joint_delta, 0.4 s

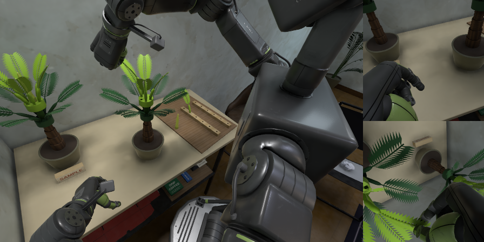R joints 129 -1 -103 74 96 -91 -21, 509 -4 509, 39 -76 -52, 35 65 -68, 0, tips 15 41 124, 16 53 126, 6 45 63, -10 43 56, -22 42 51. L joints 22 75 -34 111 105 -47 -3, 396 253 208, -23 -44 -87, -88 47 -1, 40, tips 15 -9 124, 15 -85 125, 7 -43 74, -10 -40 66, -21 -39 59. Torso joints 447. Base. Camera 143 423 745, 24 -71 -66, -92 -39 9

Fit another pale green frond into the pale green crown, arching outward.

R492498498507493507509501t502512496i502488495m500500500r500500500l500500500 L499500500500501500499501t500501500i500500500m500500500r500500500l500500500 B500500500
